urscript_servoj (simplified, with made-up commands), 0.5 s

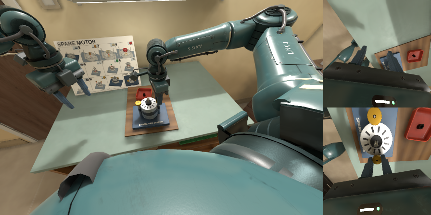R joints 107 49 -110 117 -83 79 166, 402 -195 129, 0 -1 -100, 98 -18 1, 23. L joints 103 26 -92 90 -79 94 -80, 476 83 210, 0 0 -100, 57 -82 0, 59. Torso joints 378. Base. Head -29 50. Camera 96 -38 482, 56 -32 -76, -49 -87 0
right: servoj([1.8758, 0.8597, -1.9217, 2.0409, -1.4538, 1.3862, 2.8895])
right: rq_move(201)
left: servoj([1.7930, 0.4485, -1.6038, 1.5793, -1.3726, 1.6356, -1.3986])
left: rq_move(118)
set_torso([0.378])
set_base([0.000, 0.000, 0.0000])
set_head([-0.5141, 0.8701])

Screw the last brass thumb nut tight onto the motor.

right: servoj([1.8634, 0.8665, -1.9054, 2.0450, -1.4621, 1.3922, 2.3505])
right: rq_move(166)
set_base([0.000, 0.000, 0.0001])
set_head([-0.5135, 0.8686])
